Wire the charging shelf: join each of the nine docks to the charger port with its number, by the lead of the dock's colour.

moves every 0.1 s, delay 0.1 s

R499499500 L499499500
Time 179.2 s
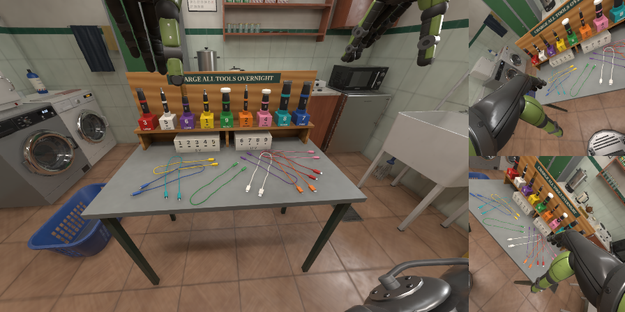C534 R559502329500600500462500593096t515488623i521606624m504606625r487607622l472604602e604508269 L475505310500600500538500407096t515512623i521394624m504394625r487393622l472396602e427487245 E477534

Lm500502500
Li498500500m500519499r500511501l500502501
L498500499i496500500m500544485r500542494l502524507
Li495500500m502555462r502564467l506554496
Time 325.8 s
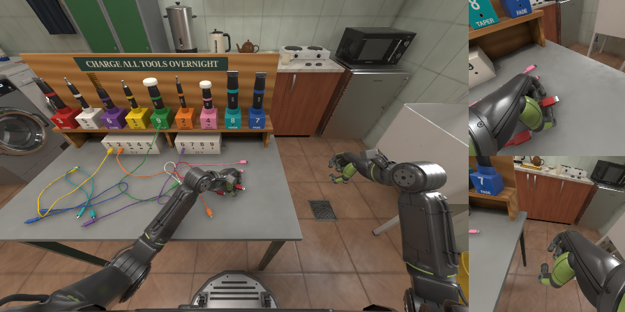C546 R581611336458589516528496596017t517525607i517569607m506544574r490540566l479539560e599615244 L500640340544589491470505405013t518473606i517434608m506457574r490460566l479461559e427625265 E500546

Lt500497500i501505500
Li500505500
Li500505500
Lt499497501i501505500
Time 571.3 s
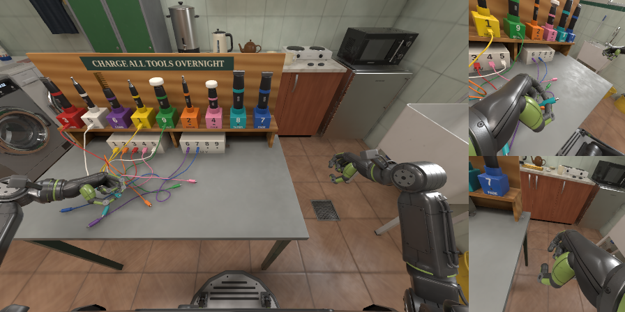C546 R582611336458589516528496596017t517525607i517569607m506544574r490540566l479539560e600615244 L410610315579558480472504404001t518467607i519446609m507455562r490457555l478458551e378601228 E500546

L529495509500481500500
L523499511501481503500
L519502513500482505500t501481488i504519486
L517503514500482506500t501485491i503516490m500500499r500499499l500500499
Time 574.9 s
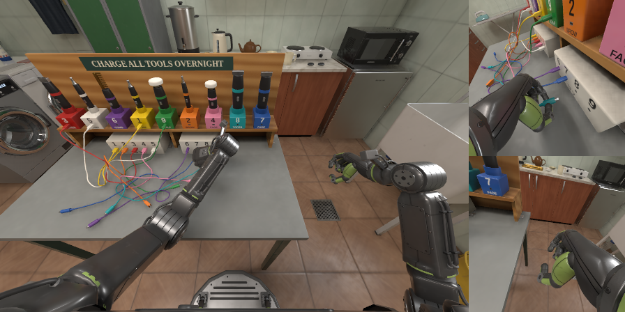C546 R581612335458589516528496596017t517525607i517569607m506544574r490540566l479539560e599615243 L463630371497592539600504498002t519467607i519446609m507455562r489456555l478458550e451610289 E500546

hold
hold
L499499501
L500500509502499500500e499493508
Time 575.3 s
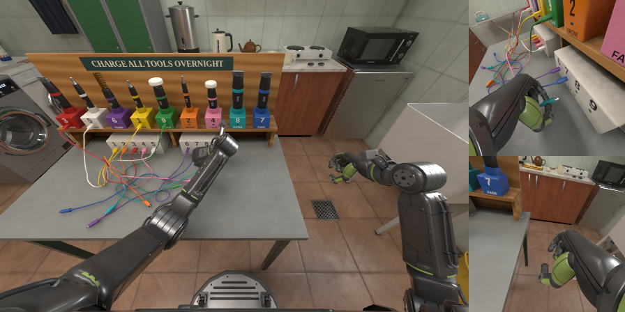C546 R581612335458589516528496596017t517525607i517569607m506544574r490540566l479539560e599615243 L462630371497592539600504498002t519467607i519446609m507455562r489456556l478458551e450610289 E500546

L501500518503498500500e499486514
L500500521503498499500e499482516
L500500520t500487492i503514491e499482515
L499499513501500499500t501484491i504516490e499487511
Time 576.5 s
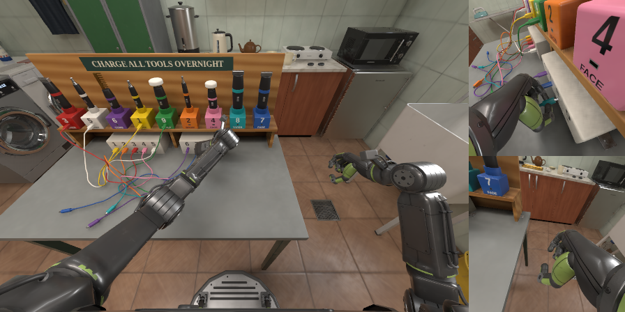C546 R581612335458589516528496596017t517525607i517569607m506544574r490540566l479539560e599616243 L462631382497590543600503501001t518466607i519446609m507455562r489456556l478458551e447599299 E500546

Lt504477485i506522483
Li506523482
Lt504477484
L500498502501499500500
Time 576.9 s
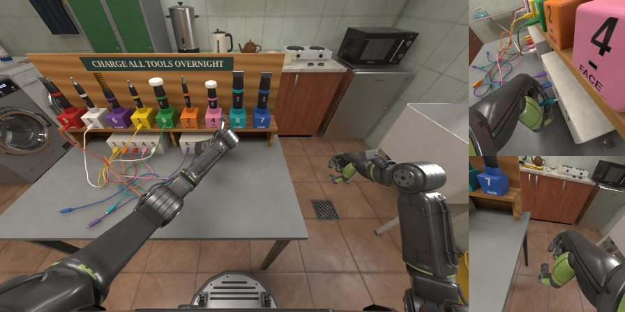C546 R581612336458589516528496596017t517525607i517569607m506544574r490540566l479539560e599616244 L462631382497590543600503501001t517466607i519446609m507455562r489456556l478458551e447599299 E500546

L501497503501496500500
L501496504500494500500e509487508
L500496504500495500500e505487508
Le501492505
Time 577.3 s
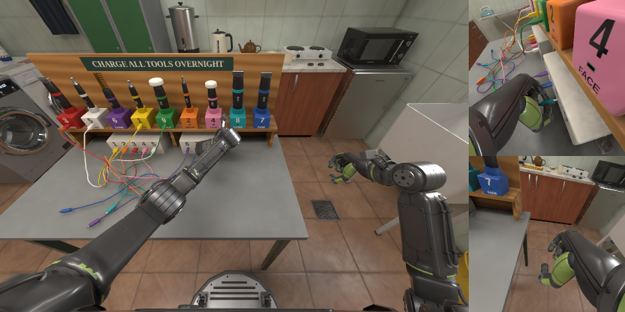C546 R581612336458589516528496596017t517525607i517569607m506544574r490540566l479539560e599616244 L463630383494590543600503508001t516466607i519445609m507455562r489456556l478458551e449596301 E500546

hold
hold
hold
L500497497e495499501
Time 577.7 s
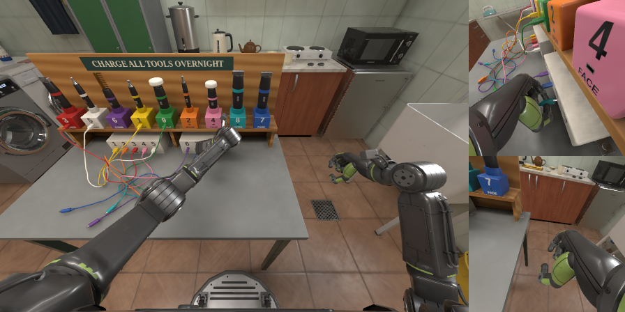C546 R581611336458589516528496596017t517525607i517569607m506544574r490540566l479539560e599615244 L463630383494590543600503508001t516466607i519445609m507455562r489456556l478458551e449596302 E500546

L500497491e489502499
L499499488e490504498
L499499488t504481488i505520486r500500499
L499499492t503485491i503516490m500500499l500500499
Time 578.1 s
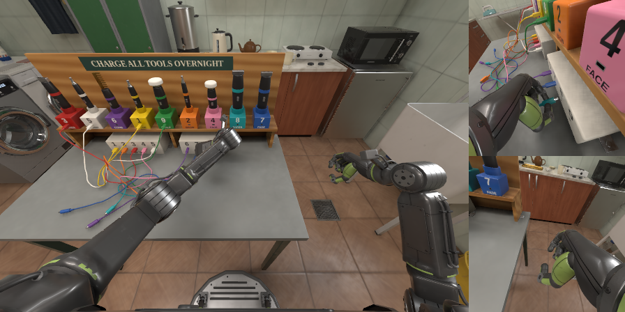C546 R581612335458589516528496596017t517525607i517569607m506544574r490540566l479539560e599615243 L463630378494590543600503508001t518466607i519446609m507455562r490456556l478458551e445597300 E500546

Lt502489494i502513493
Li503513492
Ll500500501
hold
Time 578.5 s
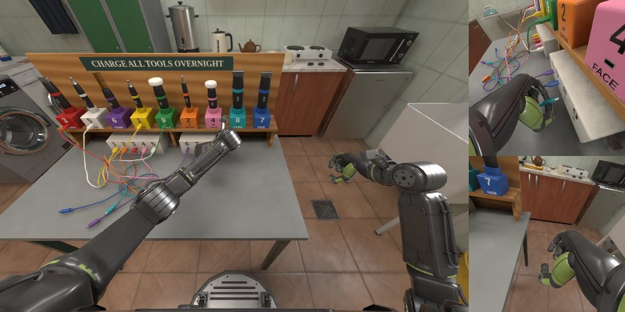C546 R581612335458589516528496596017t517525607i517569607m506544574r490540566l479539560e599615243 L463630378494590543600503508002t520467607i518445610m507455562r490457555l478458550e444598300 E500546

hold
hold
L499499502500503499500
L498500504500506499500
L498500505500507499500
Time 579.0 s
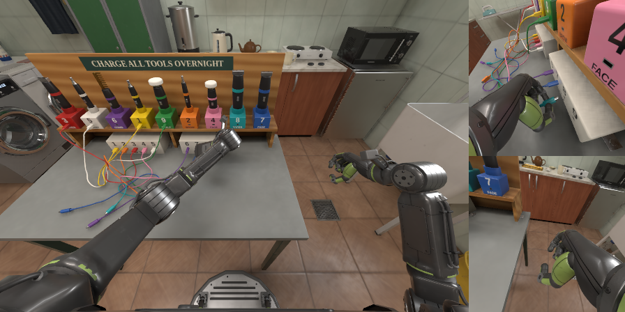C546 R581612335458589516528496596017t517525607i517569607m506544574r490540566l479539560e599615243 L463630379496590543600502505002t520467607i518445610m507455562r490456555l477458551e443598300 E500546

L498500505500506500500
L499499504
L500499503
L501497502
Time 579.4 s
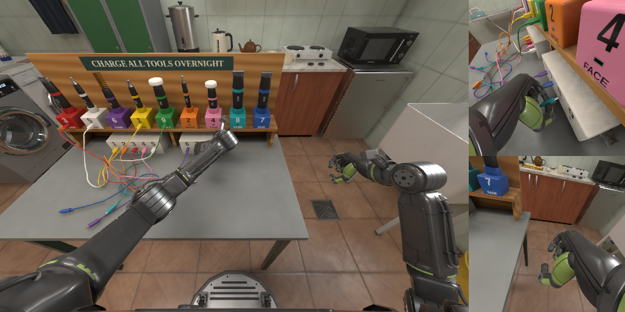C546 R581612335458589516528496596017t517525607i517569607m506544574r490540566l479539560e599615243 L463630381499590543600503498002t520467607i518445610m507455562r490456555l477458551e443598300 E500546

L500496500
L499498500
L498501500
L497503500
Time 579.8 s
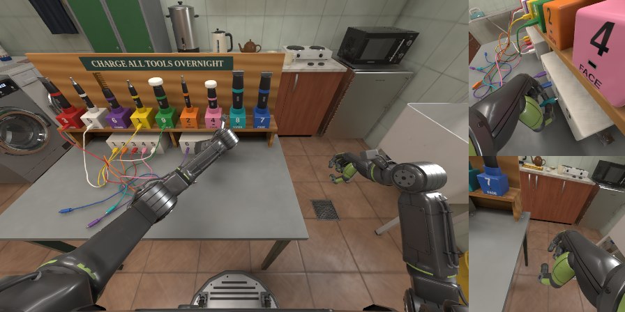C546 R581612335458589516528496596017t517525607i517569607m506544574r490540566l479539560e599615243 L463630382499590543600503498002t519467607i518445610m507455562r490456555l477458551e443597300 E500546

L497504500t501486493i503515490m500500501r500500501l501501500
L497503500t501488494i503513492
L498502500t501486493i503515490
L499499499t501487493r500500499
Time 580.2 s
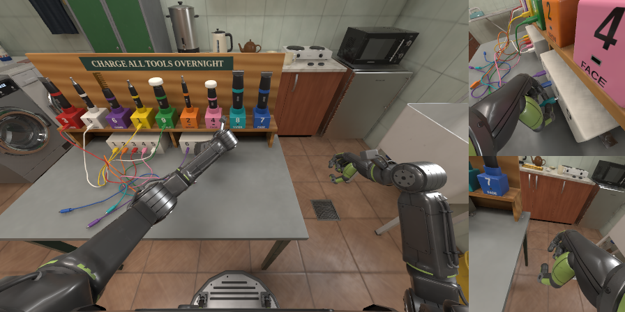C546 R581612335458589516528496596017t517525607i517569607m506544574r490540566l479539560e599615243 L462632382498590543600503498002t519467607i518445610m507455562r490457556l478458551e443598300 E500546

L500497499t501488494i503513492
L501496500i503513491
L501495501500499500500
L501496501500498500500t501487493i503514490
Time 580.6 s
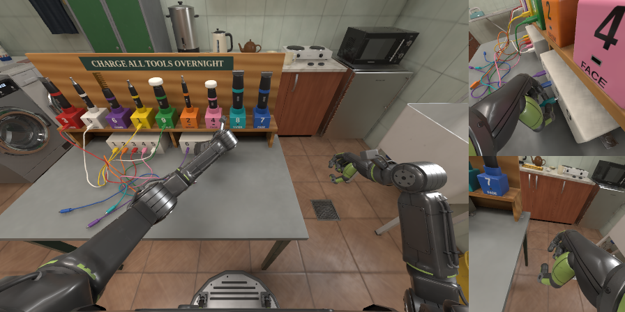C546 R581611335458589516528496596017t517525607i517569607m506544574r490540566l479539560e599615243 L463631382498590543600503498002t519467607i518445610m507455562r490457555l478459551e443597300 E500546

L500497502t501485492i504516489
Lt501483490i504518487
Lt502481488i505520485
Lt502479486i505521483
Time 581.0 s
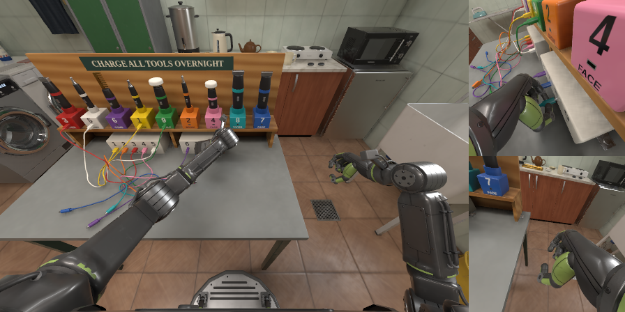C546 R581612335458589516528496596017t517525607i517569607m506544574r490540566l479539560e599615243 L463631383498590543600503500001t519466607i519446609m507455562r490457555l478459551e444596301 E500546

L500498500t503477485i506523482
Lt503473482i507526478r500500501
L500497501500499499500t504470477i508528473
L501495503500498499500t504469476i508529472
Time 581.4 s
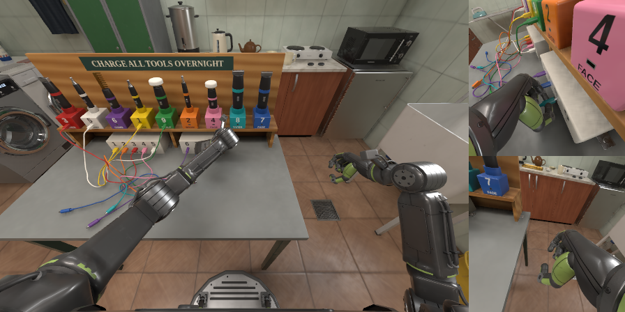C546 R581612335458589516528496596017t517525607i517569607m506544574r490540566l479539560e599615243 L463631383498590543600502500001t519466607i519446609m507455562r490457556l478459551e445596301 E500546

L501495505501497500500
L501495507501497500500e507488506
L499495508501501500500e500490506
L498497508501504500500e495494504
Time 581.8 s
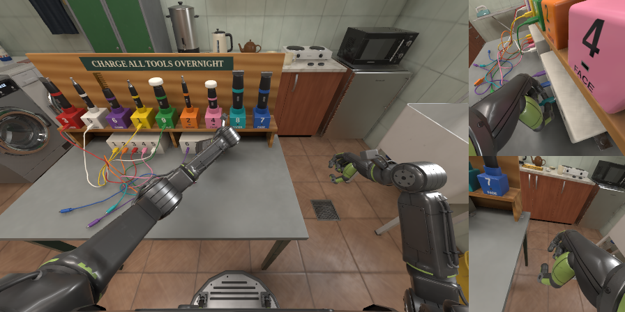C546 R581612335458589516528496596017t517525607i517569607m506544574r490540566l479539560e599615244 L463631384496591542600502504000t519464607i518444609m507455562r490457556l478459551e446593303 E500546

L498498507501501500500e500492505
L499499508501495500500t505472478i509532471r500500499e509487505
L500498509501492500500e516483507
L501498509501492500500t505472477i508532472e518484505
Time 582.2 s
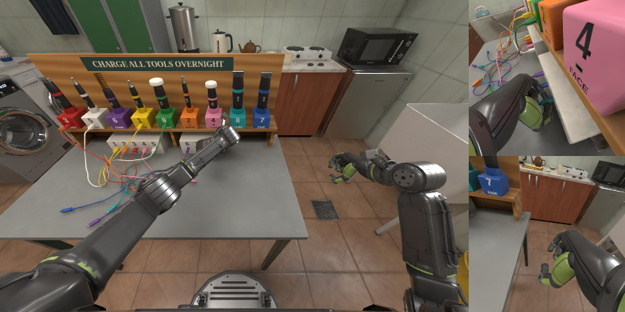C546 R581611336458589516528496596017t517525607i517569607m506544574r490540566l479539560e599616245 L463631386495591542600502506000t517463606i518443609m507455562r490457556l478459551e448590306 E500546

L499497508501498500500e506491504
L498497507501504500500e493497502
L498498506500505500500
hold
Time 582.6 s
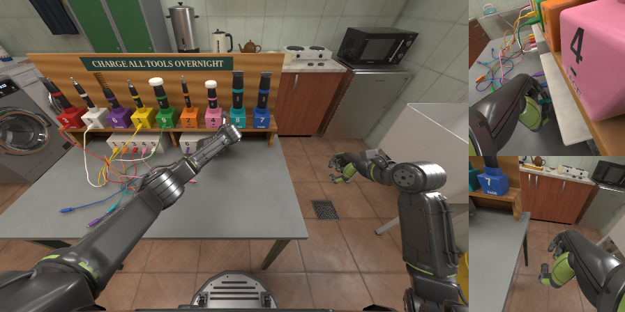C546 R581611336458589516528496596017t517525607i517569607m506544574r490540566l479539560e599615244 L463630386495590543600502507000t514462605i518442609m507455562r490457556l478459551e447589306 E500546

hold
hold
L498498504
L498498502
L497498500501502500500
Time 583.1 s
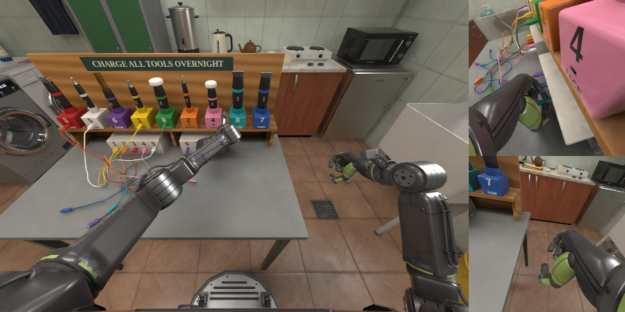C546 R581611336458589516528496596017t517525607i517569607m506544574r490540566l479539560e599615244 L463630386495590542600502506000t514462605i518442609m507455562r490457556l478459551e447589306 E500546

L497498499500503500500
L497497498500502500500
L497497498
hold
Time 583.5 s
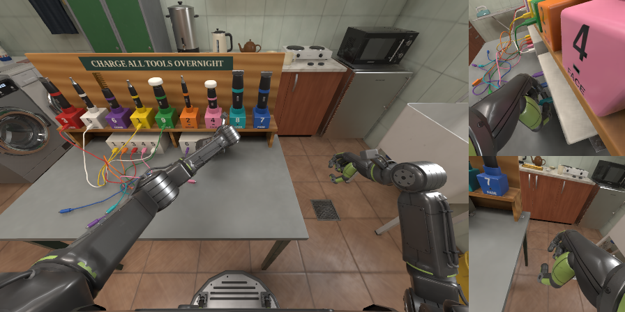C546 R581611335458589516528496596017t517525607i517569607m506544574r490540566l479539560e599615243 L463630385496590543600502504000t515463606i518442609m507455562r490457556l478459551e444590304 E500546

hold
R491500496500496500500 Lt503484490i504520489
R481502494500491500500 L499498499t500500499i500501500
R472503493500487501500 Lt500502500i500498500
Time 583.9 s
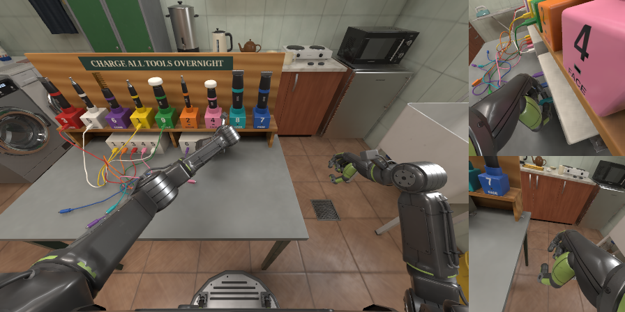C546 R579612334457589514524496597017t517525607i517569607m506544574r490540566l479539560e599616243 L463630385496590543600503504000t515464606i518443609m507455562r490457556l478459551e444590304 E500546

R467504492500484501500 L501498498t500503499i499495499
R463505491500482501500 L501493496t501507500i499492499m500501503r500501502l500501501
R461505491500481501500 L500487493t502502500i500498499m500501505
R460504490500481501500 L499485486t501509502i499492499m500500506r500502506l501502505
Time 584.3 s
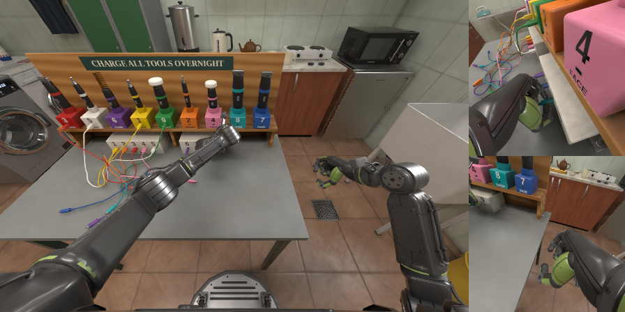C546 R564615331454589503500497600017t517525607i517569607m506544574r490540566l479539560e597616244 L464628384496590543600502504008t515469606i517436609m507455564r490457557l478459551e443590304 E500546

R462504490500482501500 L499485481t501506500i500495499m500500506r500501504l501501504
R470504492500485501500 L499486481500501500500m500500506e486502498
R479502495500489501500 L500487484500501499500i500499500m500501505r500500502l500499503e477482508
R483502496500492501500 L499489485l500500503e472466514
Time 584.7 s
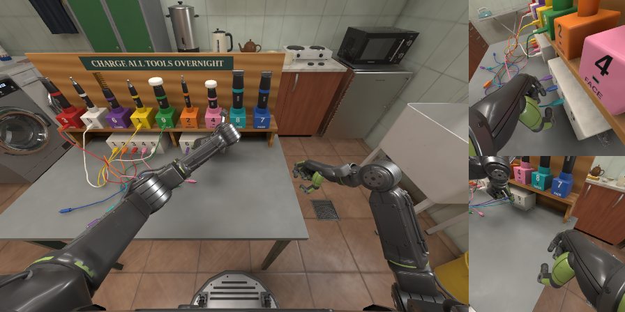C546 R550617327453588491475497597017t517525607i517569607m506544574r490540566l479539560e596617248 L464622377497590543600502502017t516475606i517431608m507456572r490459561l478460555e436589305 E500546

R483502495500492501500 L496490483499500500500r500500502l500500503e476464513
R479502494500490501500 L492489480499503500500r500500502e473467508
R470504492500486500500 L485486475500508500500r500500502l501500501e462475500
R463505491500483500500e486504517 L478486472500513500500r500500502l501500501e453481493
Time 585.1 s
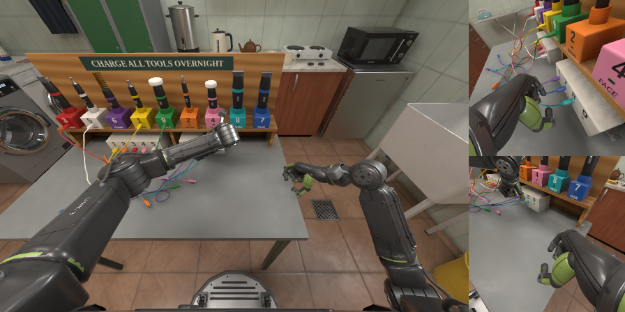C546 R541619325454587484461497592017t517525607i517569607m506544574r490540566l479539560e593618251 L462618369498590544600503499017t517476606i517431608m507457574r490459564l478460558e422576308 E500546

R459504490499481501500e483505520 L474489476499517500500e450485486
R459505490499481501500 L472491480499519499500r500501501
R460505491499481501500 L473492482500519499500r500501501
R461505491500481501500 L473492482501519500500
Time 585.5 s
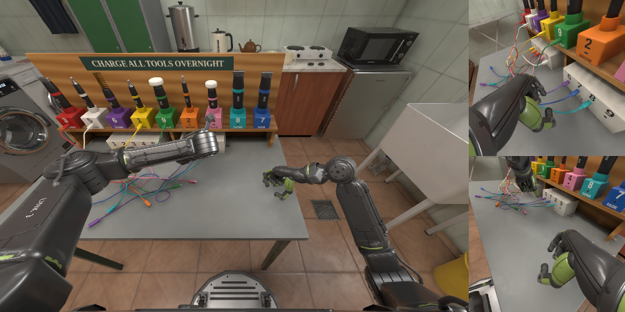C546 R524621320460586470437498577017t517525607i517569607m506544574r490540566l479539560e586619260 L452613359510590543596502473017t517476606i517431608m507457574r490459565l479460559e400571300 E500546

R464505491500483501500 L473492482501519500500
R468504491499485501500 L474492482500519500500
R476502493499489500500 L474492483500519500500
R485501496500493500500 L474491483500519499500
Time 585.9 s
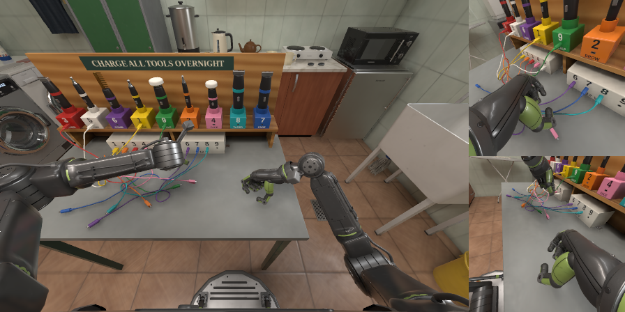C546 R510624316468585459419498559017t517525607i517569607m506544574r490540566l479539560e579620268 L441610351522590539584503446017t517476606i517431608m507457574r490460566l479460559e381566284 E500546

R494500498 L474492483500519499500
R499500498 L475492482501518500500
R501499499500500500500 L475492482501518500500
L475492483500519499500
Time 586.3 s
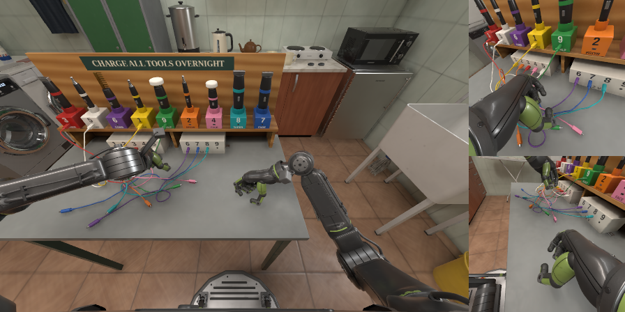C546 R507624316469585458417498556017t517525607i517569607m506544574r490540566l479539560e578620269 L429607344532589532566503425017t517476606i517431608m507457574r490460566l479460559e368560262 E500546

L475492483500519499500
L476491484501519499500
L477492485501518499500
L480493487501515500500
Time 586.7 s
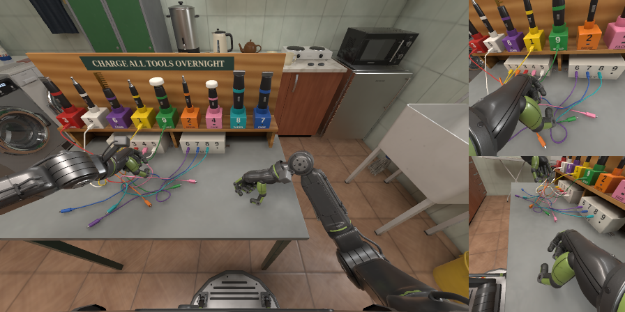C546 R507624316470585458417498555017t517525607i517569607m506544574r490540566l479539560e578620269 L418604337541589522542503409017t517476606i517431608m507457574r490460566l479460559e363554241 E500546

L486494490501511500500
L491495493500508500500
L496497496500504500500
L500499499
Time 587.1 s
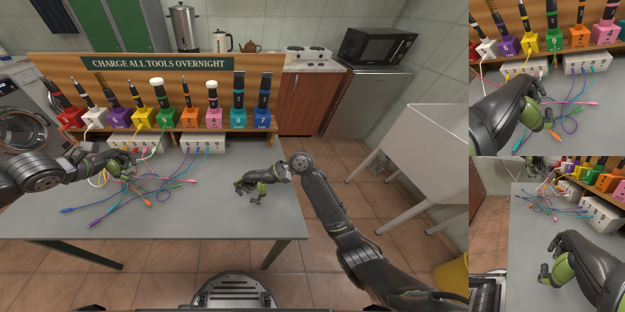C546 R507624316470585458417498555017t517525607i517569607m506544574r490540566l479539560e578620269 L412602333544588516528504404017t517476606i517431608m507457574r490460566l479460559e362552234 E500546

hold
hold
hold
hold
R502500499 L503498499
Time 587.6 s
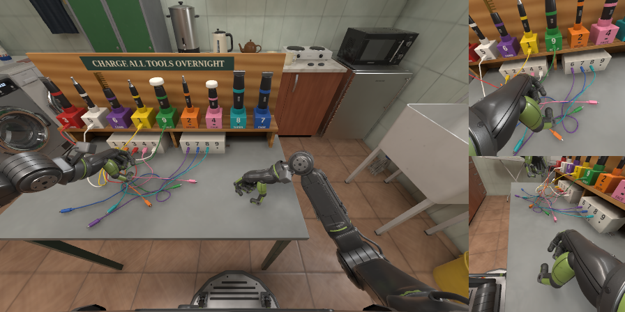C546 R507624316470585458417498555017t517525607i517569607m506544574r490540566l479539560e578620269 L412602333544588516528504404017t517476606i517431608m507457574r490460566l479460559e362552234 E500546

hold
hold
hold
R501499500 L501499499 B500501500
B500505500
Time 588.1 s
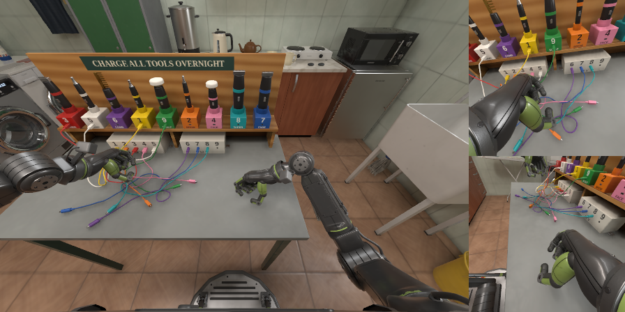C546 R507624316470585458417498555017t517525607i517569607m506544574r490540566l479539560e578620269 L413602333544588516528504404017t517476606i517431608m507457574r490460566l479460559e362552234 E500546

R501499499 B501511500
B502519500
B502526500
B502533500
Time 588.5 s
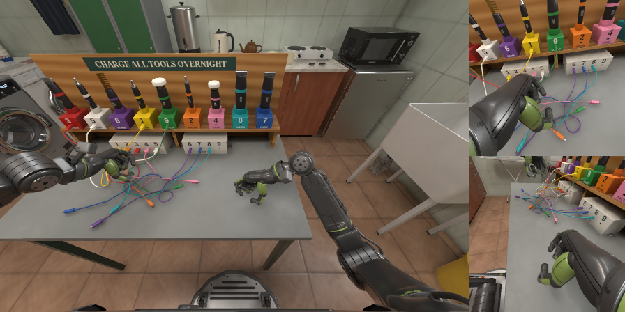C546 R507624316469585458417497555017t517525607i517569607m506544574r490540566l479539560e575620269 L413602333543589516528504404017t517476606i517431608m507457574r490460566l479460559e360552235 E500546

B503539500
B504544500
B504548500
B504552500
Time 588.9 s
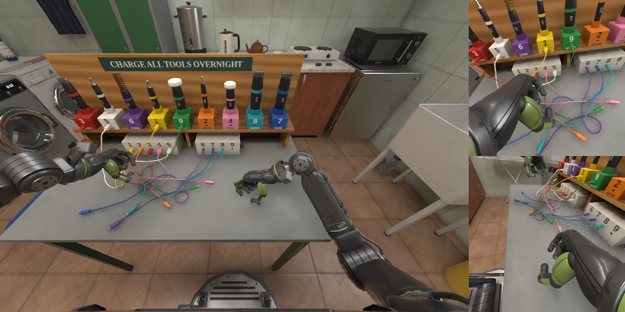C546 R507624316470585458417498555017t517525607i517569607m506544574r490540566l479539560e575620269 L413602333544588516528504404017t517476606i517431608m507457574r490460566l479460559e359552235 E500546

B504557499
B504559499
B504561500
B505561500
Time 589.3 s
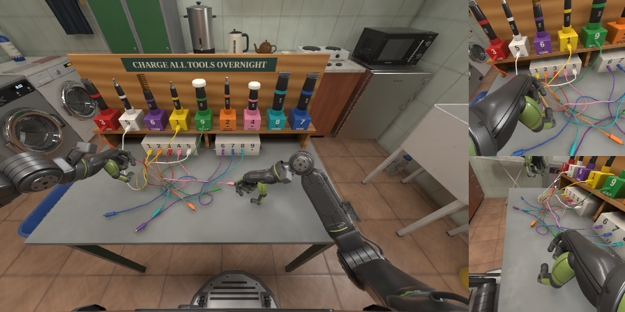C546 R507624316470585458417498555017t517525607i517569607m506544574r490540566l479539560e575620269 L413602333544588516528504404017t517476606i517431608m507457574r490460566l479460559e359552235 E500546

B505562500
L502499500 B504561500
B504559500
B505558500
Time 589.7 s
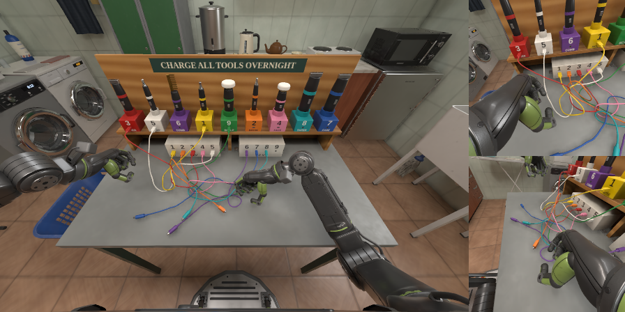C546 R508624316470585458417498555017t517525607i517569607m506544574r490540566l479539560e575619269 L413602333544588516528504404017t517476606i517431608m507457574r490460566l479460559e359552235 E500546

B504554500
B504550500
B503545500
B503540500
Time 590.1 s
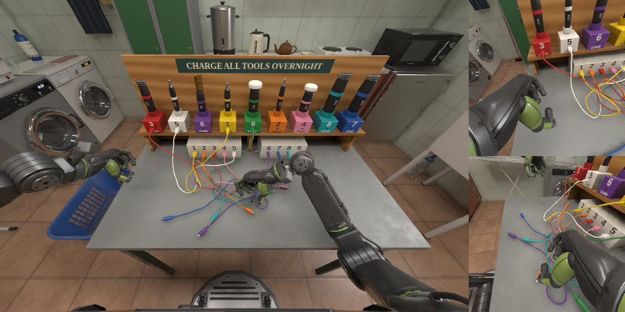C546 R508624316470585458417498555017t517525607i517569607m506544574r490540566l479539560e577619269 L414602333544588516528504404017t517476606i517431608m507457574r490460566l479460559e361552235 E500546

B503535499
B502528499
B501521500
B501514501
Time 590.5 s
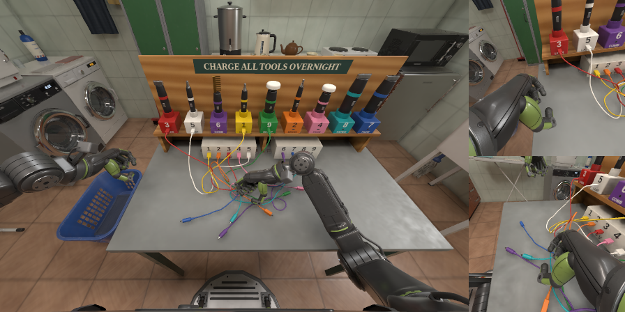C546 R508624316470585458417498555017t517525607i517569607m506544574r490540566l479539560e579619269 L414602333544588516528504404017t517476606i517431608m507457574r490460566l479460559e363552234 E500546

B501507500
hold
hold
hold
